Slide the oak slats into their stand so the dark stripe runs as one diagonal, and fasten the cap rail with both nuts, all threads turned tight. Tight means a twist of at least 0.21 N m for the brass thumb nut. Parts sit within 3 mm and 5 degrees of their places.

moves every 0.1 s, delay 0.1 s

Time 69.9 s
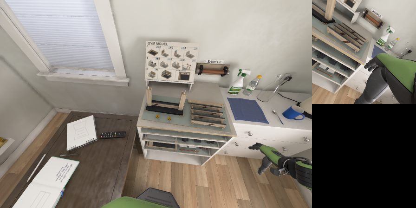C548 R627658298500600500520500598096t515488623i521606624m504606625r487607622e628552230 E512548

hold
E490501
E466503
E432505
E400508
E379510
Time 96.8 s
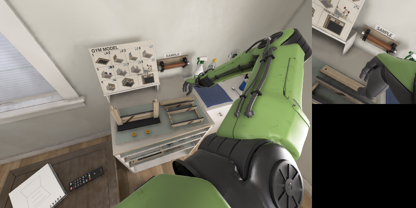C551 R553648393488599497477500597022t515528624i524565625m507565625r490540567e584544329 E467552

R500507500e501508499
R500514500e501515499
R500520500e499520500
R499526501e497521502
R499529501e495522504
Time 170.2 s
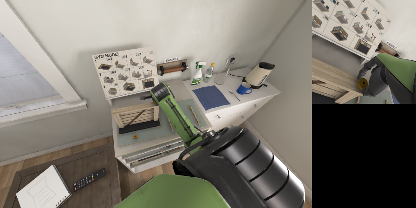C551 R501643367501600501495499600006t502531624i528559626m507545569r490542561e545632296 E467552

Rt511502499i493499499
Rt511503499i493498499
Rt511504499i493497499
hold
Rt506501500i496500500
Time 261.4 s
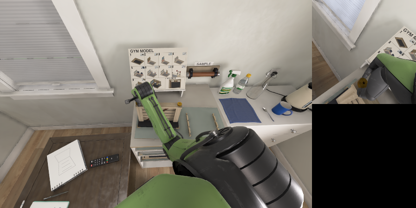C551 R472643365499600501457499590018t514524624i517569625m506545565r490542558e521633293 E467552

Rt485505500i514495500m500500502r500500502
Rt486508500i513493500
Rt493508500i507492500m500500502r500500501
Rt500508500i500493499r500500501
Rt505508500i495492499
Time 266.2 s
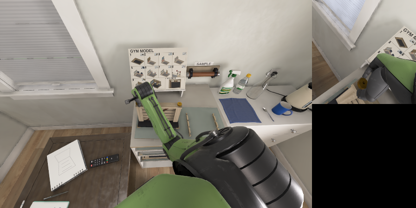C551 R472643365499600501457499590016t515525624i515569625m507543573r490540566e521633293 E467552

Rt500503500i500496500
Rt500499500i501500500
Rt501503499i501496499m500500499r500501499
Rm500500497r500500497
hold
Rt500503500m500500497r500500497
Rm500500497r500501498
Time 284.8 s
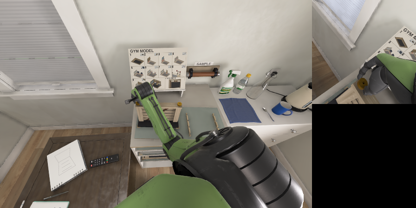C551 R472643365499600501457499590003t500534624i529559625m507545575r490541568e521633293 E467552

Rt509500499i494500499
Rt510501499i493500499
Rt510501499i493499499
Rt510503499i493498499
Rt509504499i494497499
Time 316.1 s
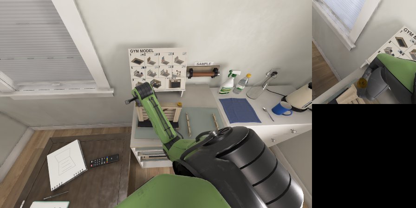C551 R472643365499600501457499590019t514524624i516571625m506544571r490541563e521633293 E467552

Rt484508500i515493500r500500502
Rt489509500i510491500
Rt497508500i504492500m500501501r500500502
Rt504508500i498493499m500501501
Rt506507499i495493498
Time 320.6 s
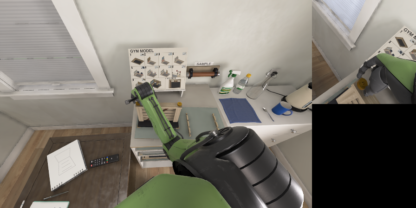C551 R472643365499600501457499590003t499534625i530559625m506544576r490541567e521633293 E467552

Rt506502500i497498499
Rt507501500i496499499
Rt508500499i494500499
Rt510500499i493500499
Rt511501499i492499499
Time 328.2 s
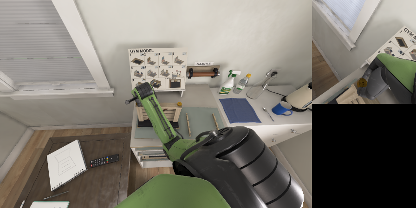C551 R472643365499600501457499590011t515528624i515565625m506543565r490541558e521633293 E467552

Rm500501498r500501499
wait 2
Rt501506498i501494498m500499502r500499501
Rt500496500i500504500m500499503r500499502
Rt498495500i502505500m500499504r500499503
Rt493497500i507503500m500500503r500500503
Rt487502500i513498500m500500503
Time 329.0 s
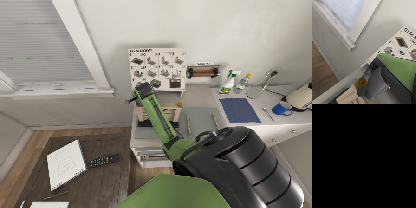C551 R472643365499600501457499590017t514525624i516569625m506543567r490541559e521633293 E467552

Rt485507500i514493500r500500502
Rt490509500i510492500m500500502
Rt498510500i502491499
Rt506512499i495488497r500499501
Rt510513498i492487496m500500501
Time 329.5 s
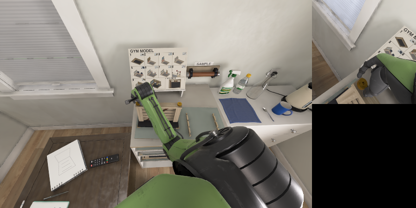C551 R472643365499600501457499590003t499533624i531560625m506543570r490541561e521633293 E467552

Rt512508500i494491498r500500501
Rt511508499
Rt512508499i495491497r500500501
Rt513509498i494491496
Rt513509497i493491495m500500501
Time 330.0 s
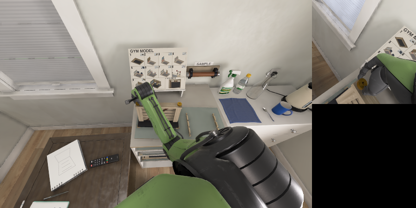C551 R472643365499600501457499590004t502533624i526560626m506543570r490541563e521633293 E467552

Rt514510497i493491496
Rt515511497i494490496
Ri495489496
Rt514513496i496489496
Rt509498500i496503500
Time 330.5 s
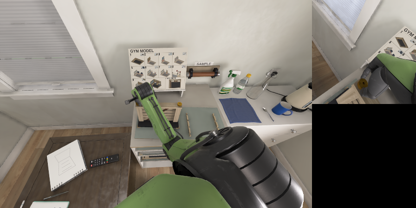C551 R472643365499600501457499590010t508529624i517564625m506543571r490541563e521633293 E467552

Rt507495500i497505500
Rt505495500i499505500
Rt497498500i504503500
Rt490501500i511499500
Rt485506500i514495500
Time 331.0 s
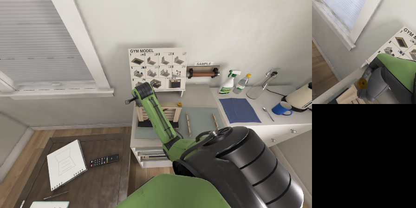C551 R472643365499600501457499590017t510524624i520569625m506543571r490541563e521633293 E467552

Rt487508500i513492500
Rt494509500i505492499
Rt504511499i498489498
Rt510513499i493487497
Rt512509500
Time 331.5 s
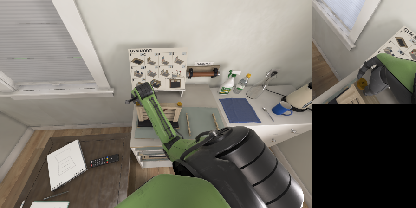C551 R472643365499600501457499590001t500535624i530558625m506543571r490541563e521633293 E467552

Ri494491497
Rt511508499i494492497
Rt512508498i493492496
Rt513508497
Rt515509497i494491496
Rt516509497i494491496
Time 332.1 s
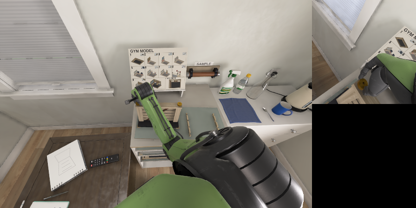C551 R472643365499600501457499590004t501533623i524560625m506543571r490541563e521633293 E467552

Rt517510498i494491497
Ri495490497
Rt512498501i495503500
Rt512495501i497505500
Rt510494501i498506500
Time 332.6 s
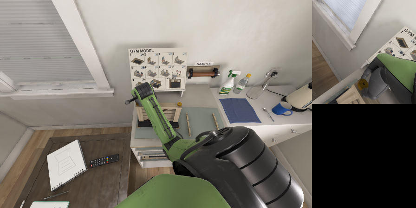C551 R472643365499600501457499590012t508528624i516566626m506543571r490541563e521633293 E467552

Rt501497500i502503500
Rt492499500i508500500
Rt486504500i513496500
Rt485507500i514493500
Rt491509500i508492499
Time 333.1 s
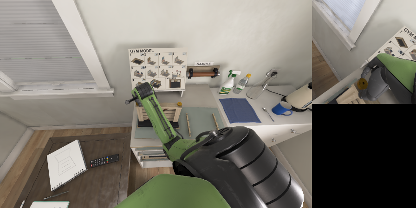C551 R472643365499600501457499590015t504526625i526567626m506543571r490541563e521633293 E467552

Rt500511500i500490499
Rt508513499i494488497
Rt511513498i493487496
Rt512508499i495491497
Ri495491497
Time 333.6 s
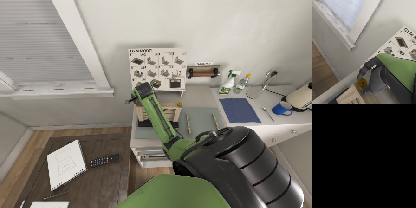C551 R472643365499600501457499590002t500535624i529559625m506543571r490541563e521633293 E467552

Rt512508498i494491496
Rt512508498i493491496
Rt514509498i493491496
Rt515510497i493491496
Rt516511497i494490496
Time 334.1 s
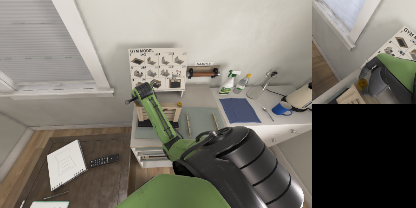C551 R472643365499600501457499590006t502532624i523562625m506543571r490541563e521633293 E467552

Ri495489496
Ri497489496
Rt511509498i498491497
Rt510500500i499499499
Rt509494501i499506500
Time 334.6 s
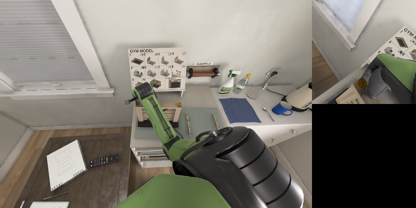C551 R472643365499600501457499590009t506530623i516564625m506543571r490541563e521633293 E467552

hold
Rt504497500
hold
hold
hold
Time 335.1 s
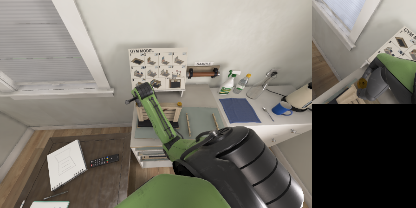C551 R472643365499600501457499590018t515524624i515570625m506543571r490541563e521633293 E467552

Rm500500501r500500501
Rm500500502r500500503
Rm500500502
Rt500499500i500501500m500500502
Rt500493501i501506501m499499507r500500501
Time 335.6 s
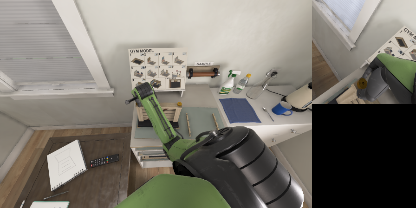C551 R472643365499600501457499590018t515524624i515570625m506543573r490540565e521633293 E467552

Rt501485502i502518502m498506527
Rt500473501i506526501m497538548
Rt501472499i507527498m496560543
Rt500480497i506517497m500549523
Rt500489497i503509497m503526504
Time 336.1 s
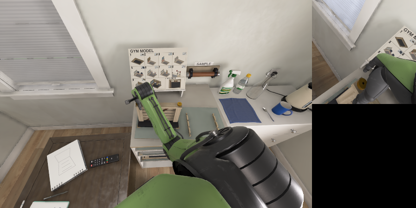C551 R472643365499600501457499590083t515495625i522600626m502586625r490540566e521633293 E467552

Ri501503499m504513499
hold
hold
hold
hold
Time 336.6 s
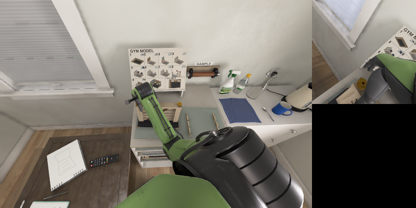C551 R472643365499600501457499590096t515488623i523606624m506606625r490540566e521633293 E467552

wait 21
R499500499500496497500t500508501i500494501m500496500
R499500499501492495500t500517501i500485501m500487500
R499500499502491494500t500517501i500486500m500487500
R499500499503491495500t500514500i500489500m500487500
R499500499503491495500t500507500m500489500
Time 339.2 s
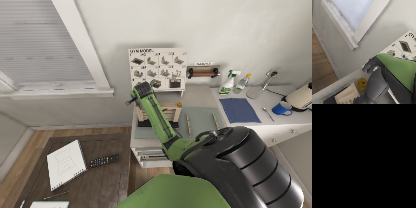C551 R472643365506600504447500585071t515505624i523590625m506593625r490540566e520633293 E467552

R499500499503491495500i500494500m500495500
R499500499504491495500m500495500
R499500499504492496500t500505500i500499500m500499500
R500500499502495497500t500501500i501499500m500498500
hold
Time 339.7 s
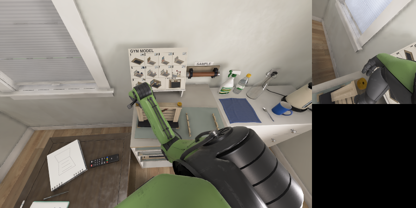C551 R472643365513599511435500576059t515511624i523585625m506585625r490540566e519633292 E467552

Rt500498500i500499500
Rt500504500i500496500m500496500
Rt500512500i500488500m500488500
R499500500t500512500i500488500m500488500
Rt500506500i500493500m500492500
Rt500508499i499496499m500497499r500500499
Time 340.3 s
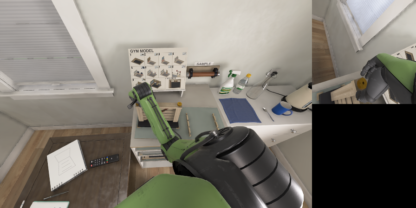C551 R472643365513599511435500576037t515521624i524573625m506573625r490540566e519633293 E467552

R500500500t500500501i500497500m500497500r500499500
Rt500502500r500500501
Rt501511498i500494499m500493499r500500499
Rt500503500i500498500m500498500r500501500
Rt500503500i500496500m500496500
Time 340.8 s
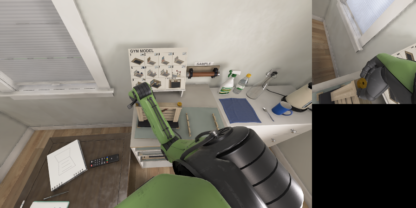C551 R472643365513599511435500576024t516528624i524567624m506567624r490540565e519633293 E467552

Rt499496501i500498501m500497501r500500501
Ri500497500
Ri500496500m500501500
Rt500499500i500495500
Rt501507499i500498500m500497499
Rt502522494i498492497m500489496r500500497
Rt504534487i497485494m499483493
Rt502527490i498487495m499487495r500500497
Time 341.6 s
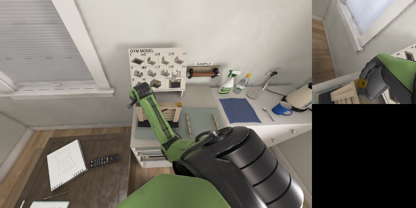C551 R472643365513599511435500576021t515529624i523564625m506564625r490540565e519633293 E467552

Rt502524492r500500497
Rt502523492r500500497
R500500500500501501500i498488496r500500497
R501500500498506503500m500489495r500500497
R501500501496511506500
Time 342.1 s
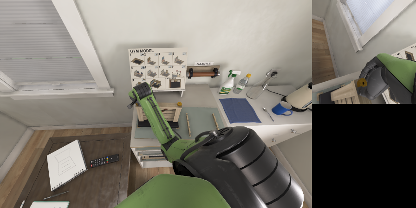C551 R472643365512599510436500577019t515529624i524563625m506564625r490541560e520633293 E467552

R501500501495514507500t502525491i498487496m500488495r500501497
R502500501495514508500t504529488i498486495m500486494
R502500501495515508500t506532486i498485494m500484493
R503500501496515508500t507534485i497484494m499483493r500501499
R503500501496515509500t508533485m499482492
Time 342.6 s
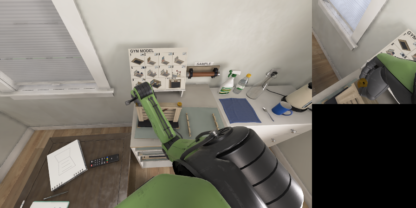C551 R472643365500600500457500590018t511530623i524562625m507565625r490542557e521633293 E467552

R503500501497515509500r500501499
R503500501497514509500
R503500501497513509500t509525491i498488496m498485494
R503500501498509506500t504509498i499496499m499495498
Rt502499500i500501500m499500500
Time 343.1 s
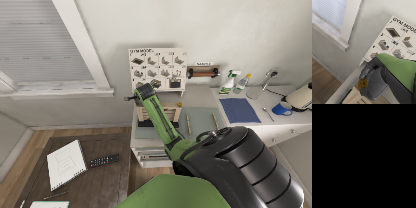C551 R472643365484599497480500598018t507531623i524562625m507565625r490543556e524634292 E467552

Rt502498500i500503500m500501500
Rt502497500i499504500m500502500
Rt502496500i499504500m500504500
Rt504495501i499504500m500505500r500498505
Rt505497501i500503500m499502500r500499505
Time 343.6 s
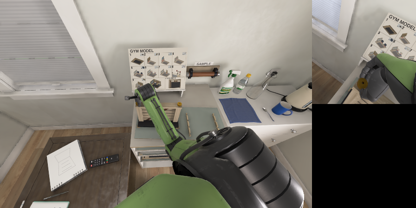C551 R472643365483598496482500598027t509526623i523567625m507569625r490543556e524634292 E467552

Rr500500507
R499500500501494496500t503500501r500499506
R499500500502489492500m500499500
R498499500503486491500
R497499499503486491500t501500500r500500501
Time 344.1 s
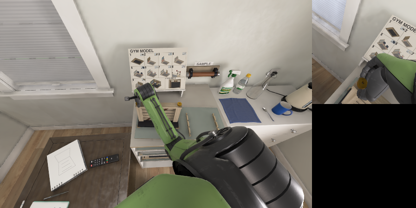C551 R473643365490599497472500596031t514524624i524569625m506570625r490540565e522633293 E467552

R497500499504485491500
R498500499504485491500
R499500499504486492500
R499500498504486492500
R498500498505486492500
